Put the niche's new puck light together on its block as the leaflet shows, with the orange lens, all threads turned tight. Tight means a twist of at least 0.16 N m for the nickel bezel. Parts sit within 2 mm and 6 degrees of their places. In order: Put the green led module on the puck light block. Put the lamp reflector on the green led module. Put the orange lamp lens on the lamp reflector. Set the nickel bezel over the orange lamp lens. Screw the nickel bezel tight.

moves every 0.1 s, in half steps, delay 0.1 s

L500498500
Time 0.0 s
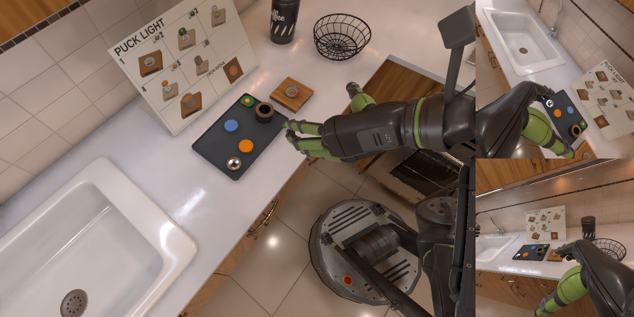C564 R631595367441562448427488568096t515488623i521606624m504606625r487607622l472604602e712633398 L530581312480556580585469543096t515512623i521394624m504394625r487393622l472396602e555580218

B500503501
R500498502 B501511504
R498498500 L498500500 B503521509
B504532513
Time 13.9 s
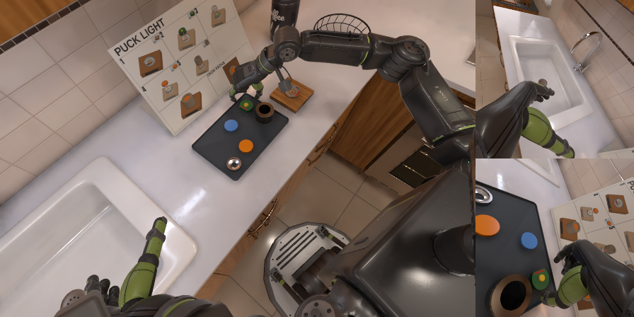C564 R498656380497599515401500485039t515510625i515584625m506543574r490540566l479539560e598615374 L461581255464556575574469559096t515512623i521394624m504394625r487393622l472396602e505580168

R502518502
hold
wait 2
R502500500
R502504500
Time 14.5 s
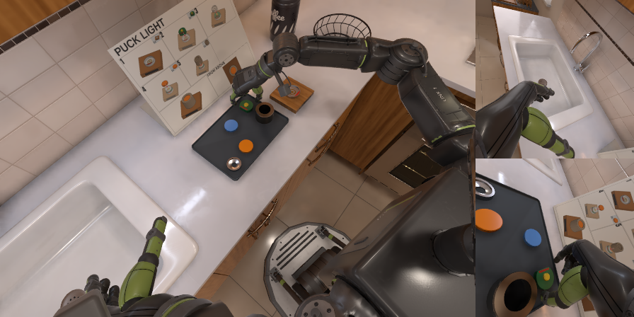C564 R498659380497599515401500484039t515510625i515584625m506543574r490540566l479539560e598617374 L461581255464556575574469559096t515512623i521394624m504394625r487393622l472396602e505580168

R502506500
R502506500
R502504500
R502506502
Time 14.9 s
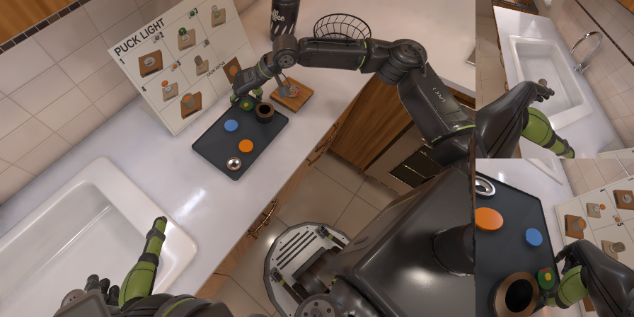C564 R498661380497599515401500485039t515510625i515584625m506543574r490540566l479539560e598618374 L461581255464556575574469559096t515512623i521394624m504394625r487393622l472396602e505580168

R502506502
R502506502
R502506500
R502506500
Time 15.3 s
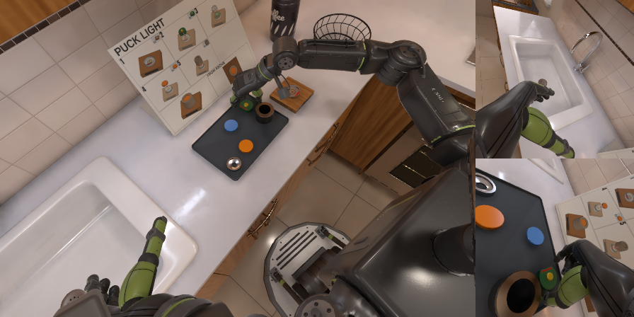C564 R498662380497599515401500485039t515510625i515584625m506543574r490540566l479539560e598619375 L461581255464556575574469559096t515512623i521394624m504394625r487393622l472396602e505580168

R504506499
R504506499
R502506502
R502506502
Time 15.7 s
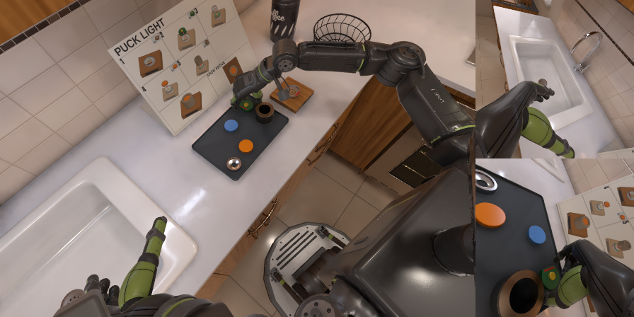C564 R498664380497599515401500485039t515510625i515584625m506543574r490540566l479539560e598619375 L461581255464556575574469559096t515512623i521394624m504394625r487393622l472396602e505580168

R502506500
R502506500
R502498500
hold
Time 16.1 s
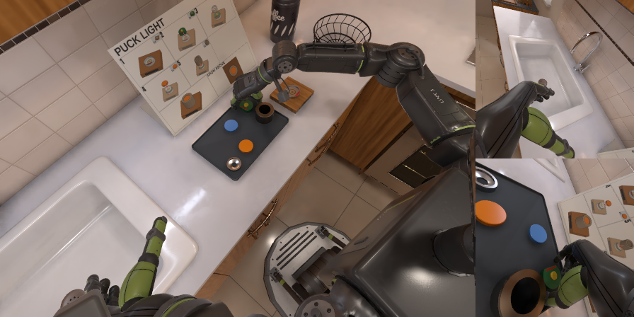C564 R498665380497599515401500485039t515509625i515584625m506543574r490540566l479539560e598620375 L461581255464556575574469559096t515512623i521394624m504394625r487393622l472396602e505580168

hold
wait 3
R502496502t500503500i500496500
R502496502502498500500t500504500i500495500
Ri500495500
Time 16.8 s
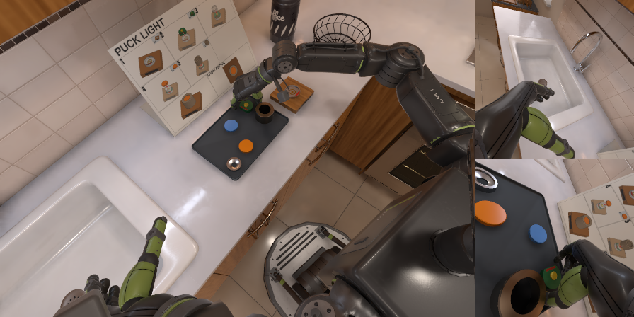C564 R498665380497599515401500484038t515510625i515583625m506543574r490540566l479539560e598620375 L461581255464556575574469559096t515512623i521394624m504394625r487393622l472396602e505580168

R502496500t500504500i500495500
Rt500503500i500495500
Rt500503500i500495500
Rt500504500i500495500
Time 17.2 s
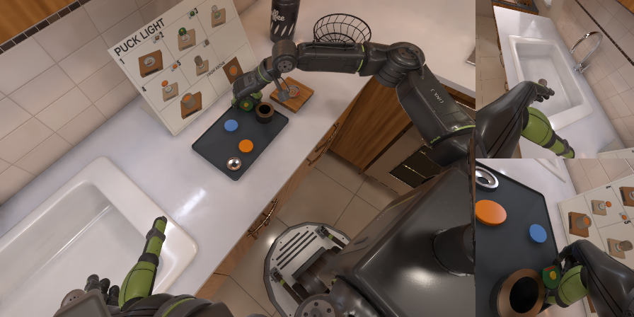C564 R498664380498599516401500484030t515515625i515576625m506543574r490540566l479539560e598620375 L461581255464556575574469559096t515512623i521394624m504394625r487393622l472396602e505580168

Rt500504500i499499500
Ri500497500r500500499l500500499
Rt501507499i501493499m500500498r500500498l500500498
R502496500t501511498i502487498m500500497r500500497l501500497
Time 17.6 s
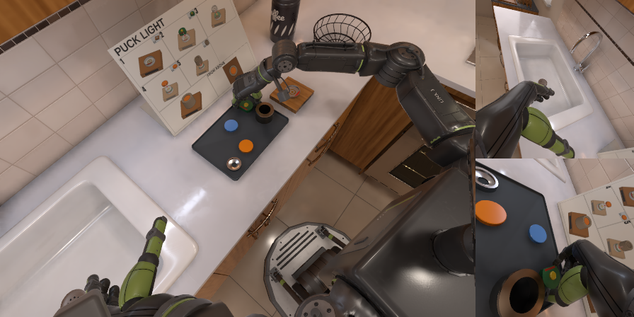C564 R498664380498599516401500484028t515516625i515575626m506543574r490540566l479539560e598620375 L461581255464556575574469559096t515512623i521394624m504394625r487393622l472396602e505580168

R502482500r500500497
R502464500500498500500t501513498i501486497m500500497r500500497l501501497
R508450498500484500500m500500497r500500497
R518448498500472502500m500500497r500500497l500500498
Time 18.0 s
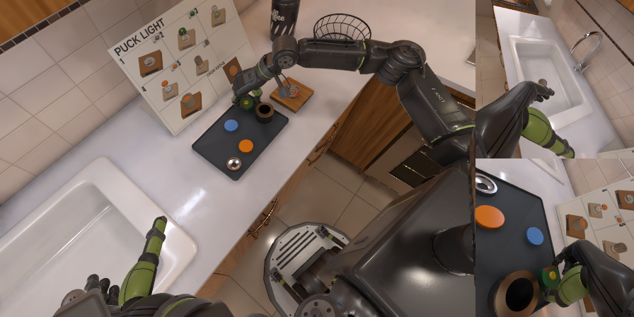C564 R498660380497599516402500482026t515517624i516573625m506543570r490540562l479540556e598618374 L461581256464556575574469559096t515512623i521394624m504394625r487393622l472396602e505580168

R532456495500466502500m501500497r500500497l500500498
R543468492498464500500
R549480491498460498500i501488498m500500497r500501497l500501498
R552488493500462500500
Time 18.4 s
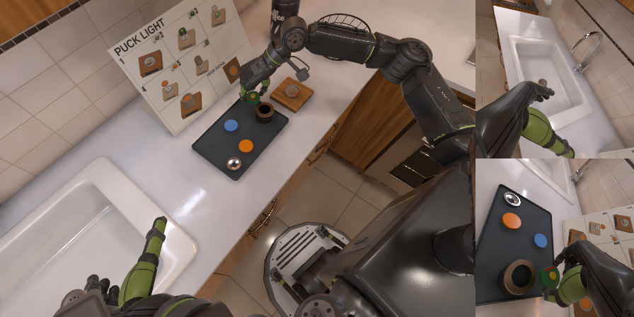C564 R505652379493599514410500457026t515517624i515573625m507543567r491540559l479540554e601617375 L461581255464556575574469559096t515512623i521394624m504394625r487393622l472396602e505580168

R553492490500462500500t500513498m500500497l500501498
R555494490500462498500m500501498r499501498e529504504
R556498492500462498500e523504503
R554498492500462500500e523506503 Le500500500
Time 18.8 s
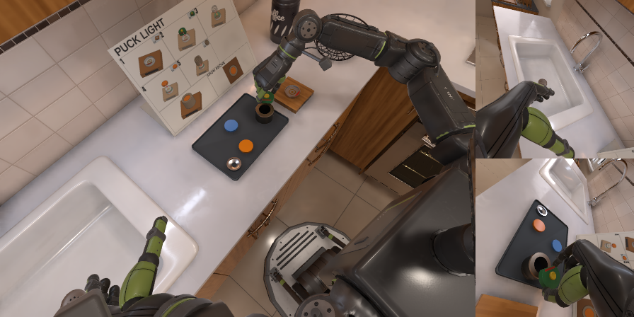C564 R517650377489599512428500431027t515517624i515574625m506544564r490542556l478541552e609619377 L461581256464556575574469559096t515512623i521394624m504394625r487393622l472396602e505580168

R554500494498462500500t501513498m500501499r500502499l500501499e521510504
R553496499498462500500
R553502507500462498500
R552500513500462498500
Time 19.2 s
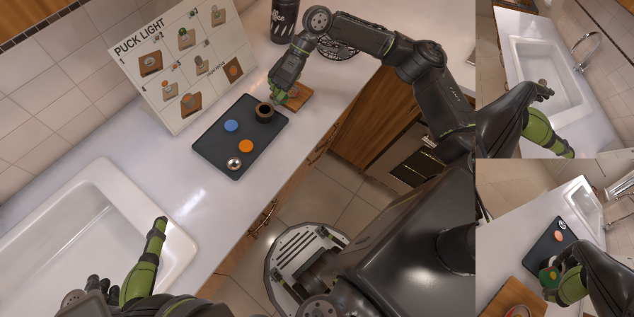C564 R528650377486599508450500413027t515517624i515574625m506545563r490543556l478542551e613621377 L461581256464556575574469559096t515512623i521394624m504394625r487393622l472396602e505579167

R546498525500462498500
R538498535500462500500
R526498543500462500500
R519502549500462498500
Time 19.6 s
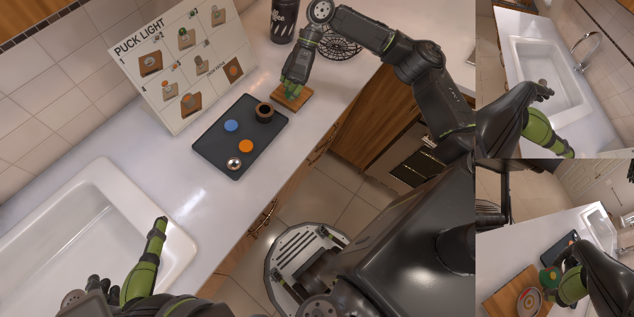C564 R537650384484599503477499403027t515517624i515574625m506545563r490543556l478542551e610621377 L461581256464556575574469559096t515512623i521394624m504394625r487393622l472396602e505579168

R513508548502462498500
R512514544502464500500
R508522529502474500500
R505528513502486498500
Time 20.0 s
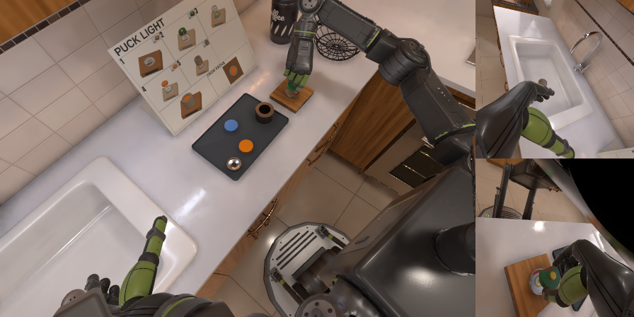C564 R539653393484599499502499400027t515517624i515574625m506545563r490543555l478542551e600620375 L461581256464556575574469560096t515512623i521394624m504394625r487393622l472396602e505579168

R503520503
R502506502502498500500
hold
hold
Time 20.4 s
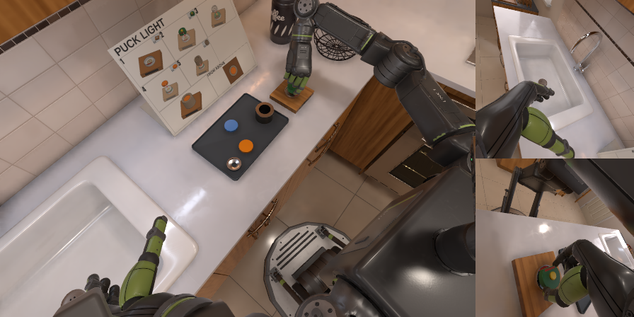C564 R539656393485599499504500400027t515517624i515574625m506545563r490543555l478542551e599621375 L461581256464556575574469560096t515512623i521394624m504394625r487393622l472396602e505579168

hold
R498498498
R495500497500498500500
R496502499
R500504500
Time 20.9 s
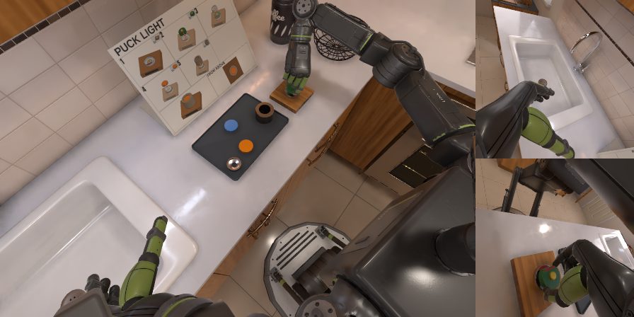C564 R538656393485599499505500400027t515517624i515574625m506545563r490543555l478542551e598621375 L461581256464556575574469560096t515512623i521394624m504394625r487393622l472396602e505579168

R502506500
R502508500
R502508500
R502506500
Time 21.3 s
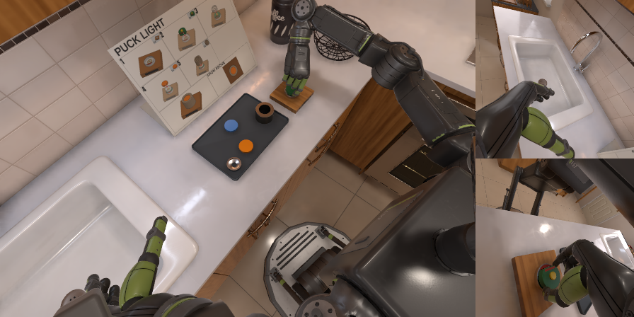C564 R538658393485599499505500400027t515517624i515574625m506545563r490543556l478542551e597621374 L461581256464556575574469560096t515512623i521394624m504394625r487393622l472396602e505579168

R502504500
R502504500
R502504500
R502502500
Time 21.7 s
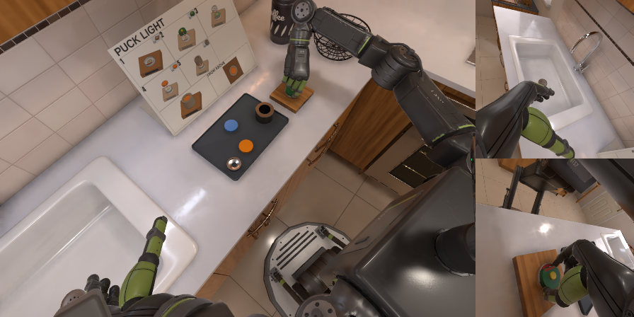C564 R538660393485599499505500400027t515517624i515574625m506545563r490543555l478542551e598622375 L461581255464556575574469559096t515512623i521394624m504394625r487393622l472396602e505579168

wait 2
Rt501506499i501493499
Rt500501500i500499500
R502498500t500498500i500502500
Rt500496500i500504500
R502496500t500492500i500509500m500499503r500499502l500499501
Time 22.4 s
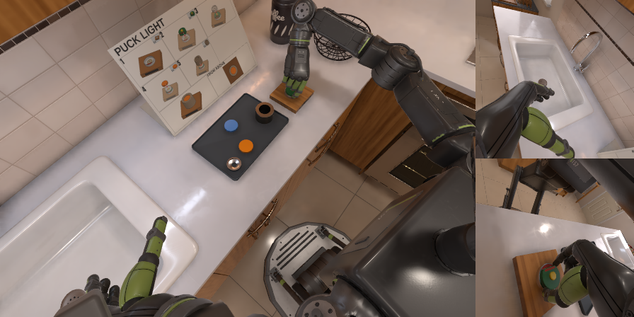C564 R538660393485599499505500400030t515515624i515576625m506545563r490543555l478542551e598622375 L461581255464556575574469559096t515512623i521394624m504394625r487393622l472396602e505579168

R502492500i500510500m500499507r500496503l501497503
R500476500t500497500i500506500m500498507r500499505l500499504
R497464495t500502500i500499500m500499507r500499504l501498504
R484460475500508502500m500500505r500500507l500499506
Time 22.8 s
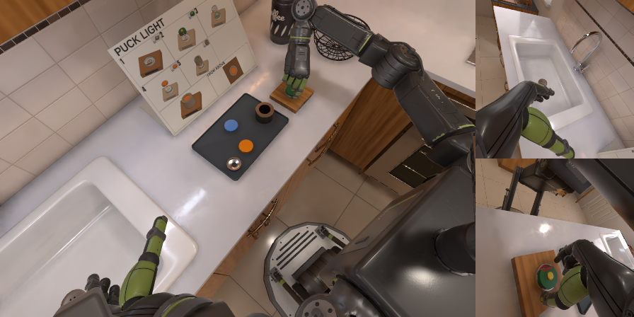C564 R538656393485599499505500400040t515509624i515585625m506543570r490541559l478540554e597622374 L461581256464556575574469560096t515512623i521394624m504394625r487393622l472396602e505579168

R470466455500520502500r500499505
R458476442499530504500r500500504e526506507
R455488436499536506500m500500501r500500502e534510507
R452494433501538506500e534512505
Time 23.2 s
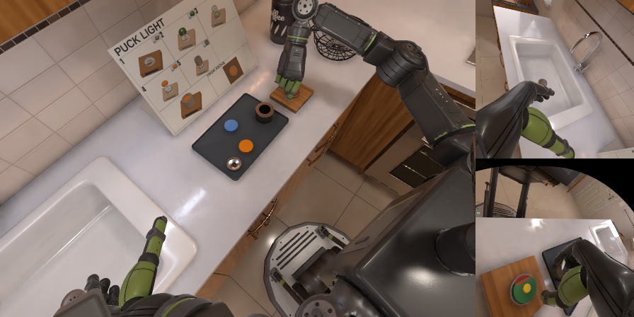C564 R530651383483598502489500401036t515511624i515582626m506544574r490540565l478539559e600621375 L461581256464556575574469560096t515512623i521394624m504394625r487393622l472396602e505579168

R452498433501538506500e528510504
R452500433500540508500l501500500e521512504 Le502500502
R452498433500540508500e513510501
R452498433502540508500e504502501
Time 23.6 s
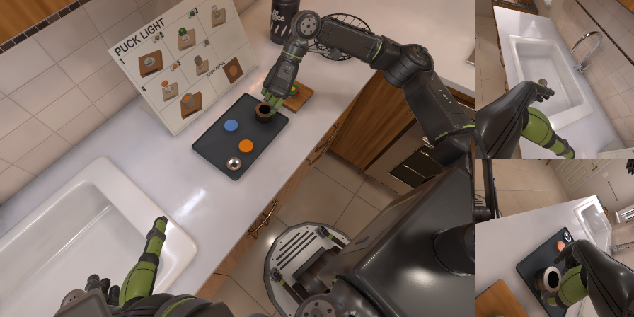C564 R520651369480598509461500408036t514512624i515582626m506543574r490540566l479539559e606623376 L461581255464556574574469560096t515512623i521394624m504394625r487393622l472396602e505580168

R452500431503538505500e494492499
R452502433503538505500
R450494431504540507500
R450498431503540505500
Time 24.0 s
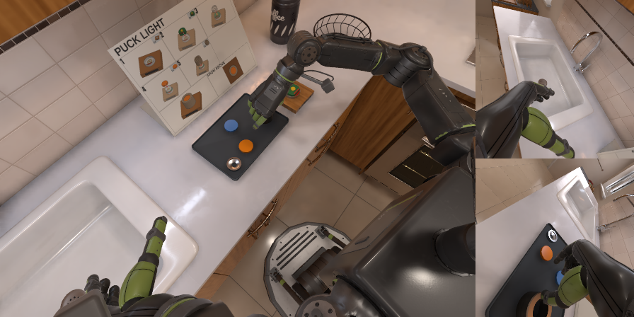C564 R510650354480597517436501423036t515512624i515582626m506543574r490540566l479539559e605622376 L461581255464556575574469560096t515512623i521394624m504394625r487393622l472396602e505579168

R450498431503538505500
R450500431503538505500
R452500433503540505500
R452504433505540503500e430468472
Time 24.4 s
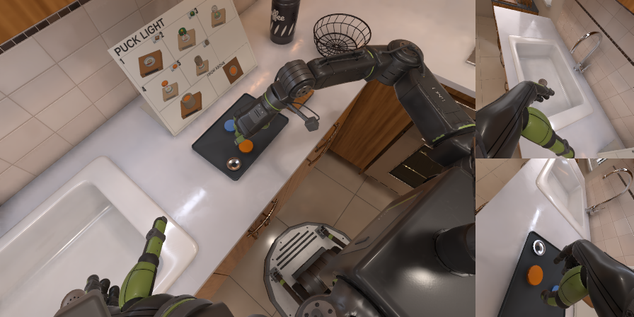C564 R498651338484595526415500447036t515512624i515582626m506543574r490540566l479539559e592616373 L461581255464556575574469560096t515512623i521394624m504394625r487393622l472396602e505579168

R453510435505538503500e425470465
R462524447505534503500
R474536465502528502500
R488538482502518502500
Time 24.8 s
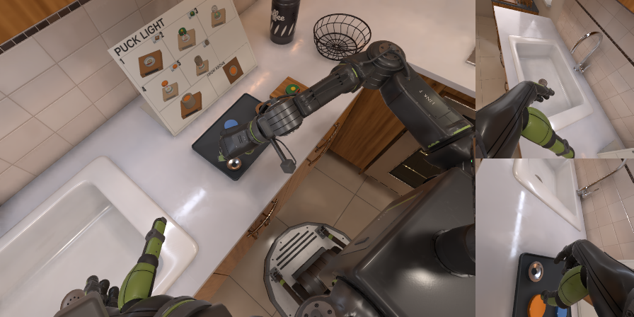C564 R490655327490594532405501468036t515512624i515582626m506543574r490540566l479539559e580612367 L461581255464556575574469560096t515512623i521394624m504394625r487393622l472396602e505579168

R499536494502510502500
R504522499
hold
hold
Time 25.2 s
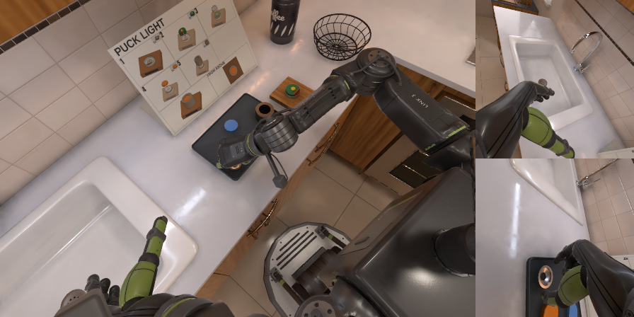C564 R489661326491594534403500474036t515512624i515582626m506543574r490540566l479539559e576615365 L461581256464556575574469560096t515512623i521394624m504394625r487393622l472396602e505579168

R502508502498498500500
R505518503t500505500i500495500
R505522503
R502516502i500495500
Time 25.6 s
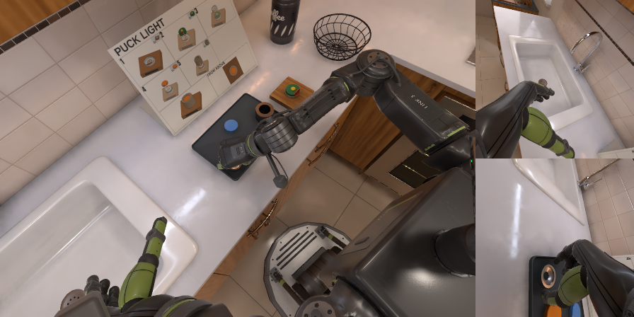C564 R489664326491594533404500474033t515513624i515579626m506543574r490540566l479539559e577616365 L461581255464556575574469559096t515512623i521394624m504394625r487393622l472396602e505579168

R502508500t500504500i500495500
Rt500504500i500495500
Ri500494500
Rt501504500i500494500
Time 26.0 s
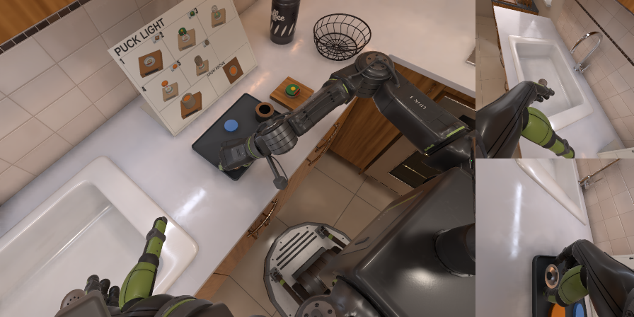C564 R489665326491594533404500474026t514517624i515574626m506543574r490540566l479539559e577618365 L461581255464556575574469559096t515512623i521394624m504394625r487393622l472396602e505579168

Rt501503499i501496499
Rt501508499i501492498m500500498r500500498l500500499
Rt502512498i502488497m500500497r500500497l500500497
Rt501511498i501490498l501500497
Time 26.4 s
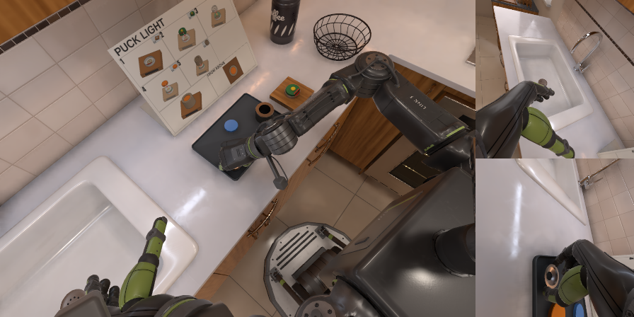C564 R489665326491594533404500473025t514518624i515572625m506544573r490540565l479539559e577618365 L461581255464556575574469559096t515512623i521394624m504394625r487393622l472396602e505579168

R502496502t501513498i501489498m500500497r500500497
R500484502m500500497r500500497l501501497
R500466502t501510499i501491499m500500497
R505448505t501506499i501494499m500500497r500500497
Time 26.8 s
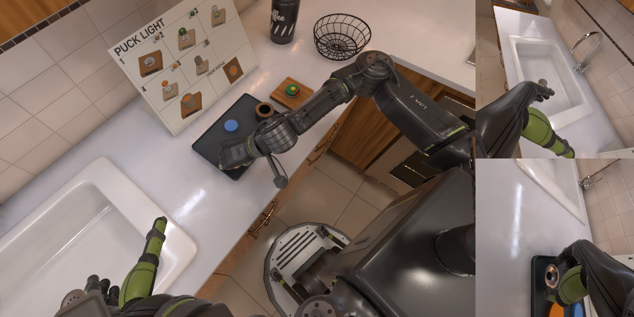C564 R489663326491594533404500474024t514519624i515572625m506544569r490540562l479539555e577617365 L461581255464556575574469559096t515512623i521394624m504394625r487393622l472396602e505579168

R513440513500498500500t501504499i501495499m500500497r500500497l500501498
R531446536500494500500r499501498e541472520
R546456560500490500500m500501499e566480530
R558472575500488500500t500506500r499502500e582494535
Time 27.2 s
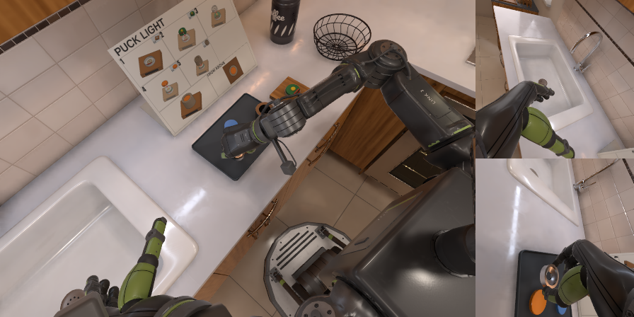C564 R493652331490594533404500471025t515518624i515573625m506544566r490541559l479541553e581612367 L461581255464556575574469559096t515512623i521394624m504394625r487393622l472396602e505579168

R563488582500488500500t500507499i501493499e589508534
R564498586500490500500t500509499i501492499m500500499r500501499e592514529
R564500584500490500500t500510499i501491499m500500498r500501498l500501499
R564498584500488500500t501511498i501489498m500500497
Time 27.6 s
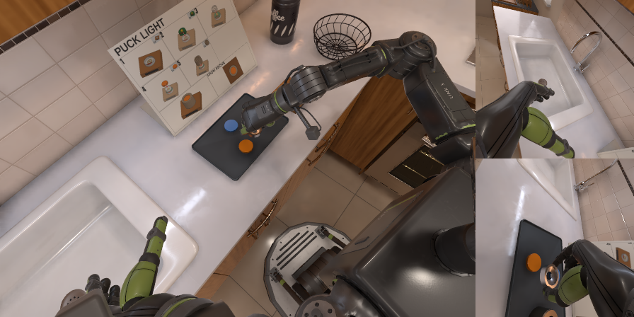C564 R506650349487594532407500463025t515518624i515573625m506544566r490542558l479541553e600612375 L461581256464556575574469559096t515512623i521394624m504394625r487393622l472396602e505579168

R564498584500488500500t501509499i501491498r500501498
R566500586500490498500t500505499i500494499
R564498584500490498500t500504499i500495499m500500501r500500501
R563500582500488500500m500500502l500499501e563508496
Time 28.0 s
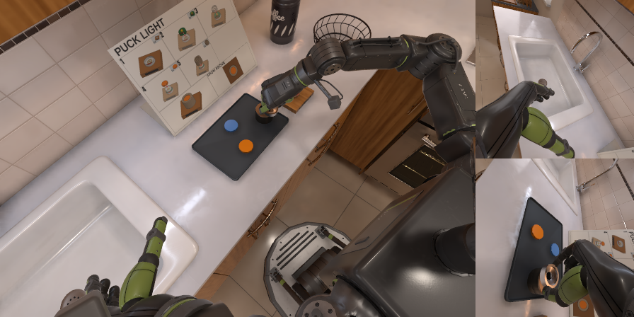C564 R519650367485594531411500455025t515518624i515573625m506545563r490543557l478542552e618617377 L461581255464556575574469559096t515512623i521394624m504394625r487393622l472396602e505579168

R560500579500488500500t500505500m500500503r500499502
R555500572500490500500t500507499i501494499
R549500565500492500500t500508499i501493499m500500501r500500499
R541504556502494500500t500509499i501492499m500500498l500501499
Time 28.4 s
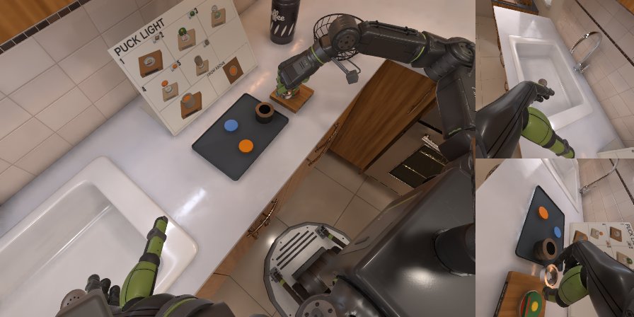C564 R532650385481594529415499447025t515518624i515572625m506544566r490542558l478541553e632620376 L461581255464556575574469559096t515512623i521394624m504394625r487393622l472396602e505580168

R535506546502494500500t500508499i501493499
R523512532t500505500i500495500m500500499l501500500
R514518517m500500501r500500501
R506512507m500500502l501499501
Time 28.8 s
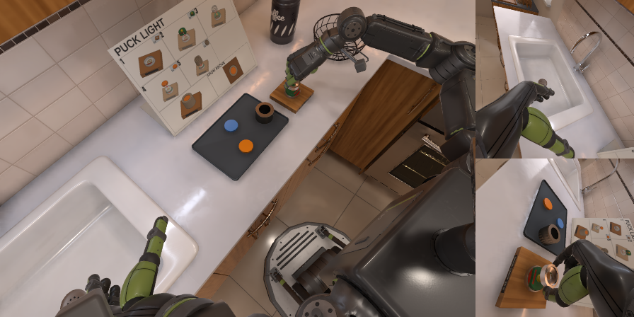C564 R537652392480594529416500445025t514518624i515573626m506544564r490542557l478541552e635622375 L461581256464556575574469559096t515512623i521394624m504394625r487393622l472396602e505580168

Ri501495499l500500501
hold
hold
hold
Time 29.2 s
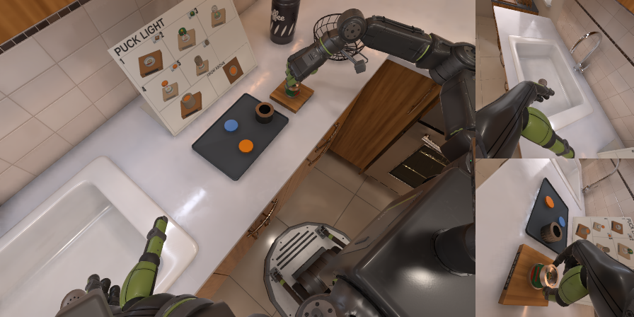C564 R537653392481594529416500445025t514518625i515573626m506544566r490542558l478541553e636622375 L461581256464556575574469559096t515512623i521394624m504394625r487393622l472396602e505580168

hold
R500500500
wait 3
R500500500
R500502500498500498500
R500506500
R502506498498500498500
